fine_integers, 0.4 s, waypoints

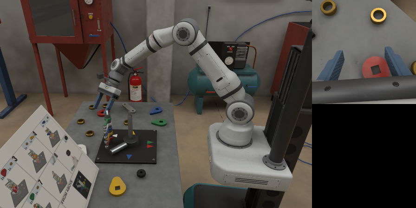R 702 -12 867, 33 52 -79, 85 -53 1, 70. Camera 314 931 1434, 11 -87 -48, -99 -13 1
70164,-1211,86705,-23643,-13220,-8201,7000

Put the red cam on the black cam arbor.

70151,-4707,88745,-23509,-13521,-8109,7258
